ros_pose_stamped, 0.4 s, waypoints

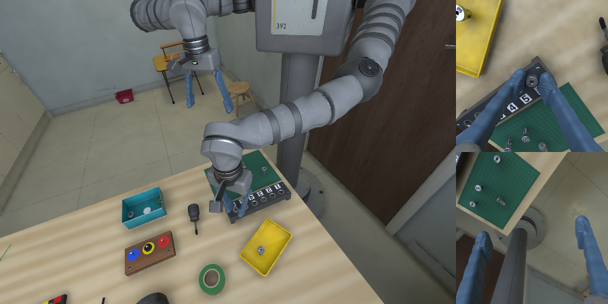R 473 -136 240, 0 0 -100, 13 -99 0, 124. L 656 40 46, 0 0 -100, 9 -100 0, 21. Camera 899 239 564, -57 -45 -69, -52 85 -12
right_pose: {position: {x: 0.4725, y: -0.1359, z: 0.2401}, orientation: {x: -0.998, y: -0.063, z: 0.000, w: 0.000}}
right_gripper: {position: 0.1240}
left_pose: {position: {x: 0.6559, y: 0.0404, z: 0.0462}, orientation: {x: -0.999, y: -0.044, z: -0.001, w: 0.001}}
left_gripper: {position: 0.0206}

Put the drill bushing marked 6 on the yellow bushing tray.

right_pose: {position: {x: 0.4726, y: -0.1359, z: 0.2401}, orientation: {x: -0.998, y: -0.063, z: 0.000, w: 0.000}}
left_pose: {position: {x: 0.6559, y: 0.0404, z: 0.0442}, orientation: {x: -0.999, y: -0.045, z: -0.001, w: 0.001}}
left_gripper: {position: 0.0106}
